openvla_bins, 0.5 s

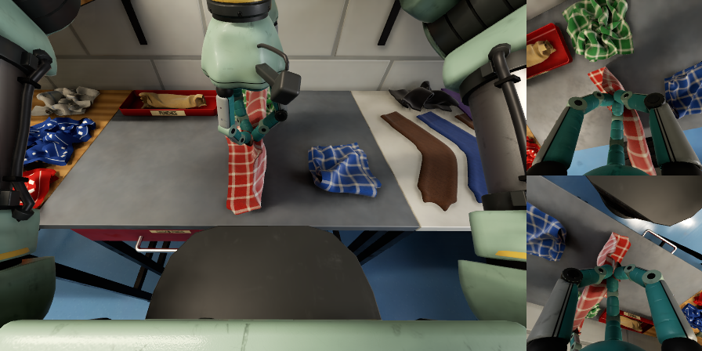R -22 -65 306, 0 62 78, -100 -3 3, 2, tips 0 -10 143, 5 5 142, -10 2 143. L -20 -260 461, 0 39 92, 98 -17 7, 2, tips 0 8 143, 2 -8 142, -11 0 144. Base. Head 0 52. Camera 1203, 0 -62 -79

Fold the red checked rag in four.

157 141 144 128 128 128 30 128 128 128 128 128 128 128 128 128 157 140 144 125 128 128 39 128 128 128 128 128 128 128 128 128 128 128 128 128 128
